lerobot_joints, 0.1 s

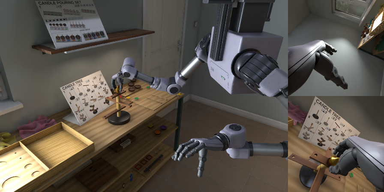R joints 26 16 89 -10 -88 40, 574 -449 250, -1 -1 -100, 69 -72 0, 41, tips 15 19 125, 23 75 125, 5 74 125, -11 40 66, -27 37 59. L joints -51 28 135 -74 -40 68, 315 365 310, 59 53 -61, -77 13 -62, 96, tips 15 12 123, 26 -105 124, 5 -106 125, -16 -106 122, -40 -102 103. Torso joints 561. Base. Camera 533 897 851, -10 -89 -44, -99 10 1
{"right_j1.pos": 25.8, "right_j2.pos": 15.8, "right_j3.pos": 88.9, "right_j4.pos": -10.4, "right_j5.pos": -87.7, "right_j6.pos": 40.5, "right_grip.pos": 42, "right_thumb_x.pos": 14.7, "right_thumb_y.pos": 18.7, "right_thumb_z.pos": 124.6, "right_index_x.pos": 23.0, "right_index_y.pos": 74.6, "right_index_z.pos": 125.0, "right_middle_x.pos": 5.0, "right_middle_y.pos": 74.0, "right_middle_z.pos": 125.2, "right_ring_x.pos": -11.3, "right_ring_y.pos": 40.3, "right_ring_z.pos": 65.6, "right_little_x.pos": -27.0, "right_little_y.pos": 37.4, "right_little_z.pos": 59.2, "left_j1.pos": -51.4, "left_j2.pos": 28.0, "left_j3.pos": 134.6, "left_j4.pos": -74.3, "left_j5.pos": -39.7, "left_j6.pos": 68.1, "left_grip.pos": 100, "left_thumb_x.pos": 15.0, "left_thumb_y.pos": 12.0, "left_thumb_z.pos": 123.1, "left_index_x.pos": 25.9, "left_index_y.pos": -105.4, "left_index_z.pos": 124.4, "left_middle_x.pos": 5.0, "left_middle_y.pos": -106.2, "left_middle_z.pos": 125.3, "left_ring_x.pos": -16.1, "left_ring_y.pos": -106.4, "left_ring_z.pos": 121.7, "left_little_x.pos": -39.7, "left_little_y.pos": -102.0, "left_little_z.pos": 103.2, "t1.pos": 560.7, "forward.pos": 0.0, "left.pos": 0.0, "turn_left.pos": 0.0}

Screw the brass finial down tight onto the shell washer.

{"right_j1.pos": 22.3, "right_j2.pos": 23.2, "right_j3.pos": 94.0, "right_j4.pos": 9.5, "right_j5.pos": -82.0, "right_j6.pos": 21.6, "right_grip.pos": 42, "right_thumb_x.pos": 14.1, "right_thumb_y.pos": 18.5, "right_thumb_z.pos": 124.6, "right_index_x.pos": 22.8, "right_index_y.pos": 74.7, "right_index_z.pos": 125.0, "right_middle_x.pos": 5.0, "right_middle_y.pos": 73.5, "right_middle_z.pos": 125.2, "right_ring_x.pos": -11.5, "right_ring_y.pos": 40.4, "right_ring_z.pos": 65.7, "right_little_x.pos": -27.3, "right_little_y.pos": 37.4, "right_little_z.pos": 59.4, "left_j1.pos": -51.3, "left_j2.pos": 27.9, "left_j3.pos": 134.6, "left_j4.pos": -74.4, "left_j5.pos": -39.6, "left_j6.pos": 68.0, "left_grip.pos": 100, "left_thumb_x.pos": 15.0, "left_thumb_y.pos": 11.9, "left_thumb_z.pos": 123.1, "left_index_x.pos": 25.9, "left_index_y.pos": -105.4, "left_index_z.pos": 124.4, "left_middle_x.pos": 5.0, "left_middle_y.pos": -106.2, "left_middle_z.pos": 125.3, "left_ring_x.pos": -16.1, "left_ring_y.pos": -106.3, "left_ring_z.pos": 121.7, "left_little_x.pos": -39.7, "left_little_y.pos": -102.0, "left_little_z.pos": 103.2, "t1.pos": 560.7, "forward.pos": 0.0, "left.pos": 0.0, "turn_left.pos": 0.0}
